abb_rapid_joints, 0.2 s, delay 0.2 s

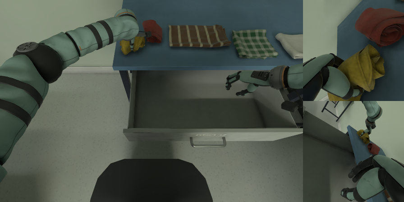R joints -38 126 19 122 -23 11 110, 418 -291 877, 5 7 -100, 64 76 9, 24, tips 13 21 105, 17 57 105, 3 58 105. L joints 84 26 -73 53 67 -75 91, 704 97 816, 0 0 -100, -97 -26 0, 13, tips 13 -25 105, 18 -50 106, 3 -52 105. Torso joints 194. Base. Head 0 52. Camera 162 -1 1293, 46 0 -89, 0 -100 0
T_ROB_R: MoveAbsJ [-37.6,126.2,19.3,121.6,-23.4,11.1,109.8], vmax, fine, tool0;
T_ROB_R: g_MoveTo 24.2;
T_ROB_R: Set_thumb [12.6,20.6,104.9];
T_ROB_R: Set_index [17.4,57.1,104.9];
T_ROB_R: Set_middle [3.2,57.7,105.4];
T_ROB_L: MoveAbsJ [84.4,26.1,-72.6,53.3,66.6,-75.1,91.1], vmax, fine, tool0;
T_ROB_L: g_MoveTo 13.4;
T_ROB_L: Set_thumb [12.7,-25.2,104.7];
T_ROB_L: Set_index [18.3,-50.4,105.5];
T_ROB_L: Set_middle [3.0,-51.9,105.3];
Set_torso [194.0];
Set_base [0.0,0.0,0.0];
Set_head [0.0,52.0];

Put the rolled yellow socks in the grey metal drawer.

T_ROB_R: MoveAbsJ [-37.6,126.2,19.3,121.7,-23.4,11.1,109.8], vmax, fine, tool0;
T_ROB_R: g_MoveTo 24.4;
T_ROB_R: Set_thumb [12.6,20.7,104.9];
T_ROB_R: Set_index [17.4,57.2,104.9];
T_ROB_R: Set_middle [3.2,58.3,105.4];
T_ROB_L: MoveAbsJ [85.7,28.1,-71.3,56.9,68.5,-78.9,92.5], vmax, fine, tool0;
T_ROB_L: g_MoveTo 0.0;
T_ROB_L: Set_thumb [12.7,-29.2,103.7];
T_ROB_L: Set_index [17.6,-46.5,104.4];
T_ROB_L: Set_middle [3.0,-50.3,104.7];
Set_base [0.1,0.0,0.0];
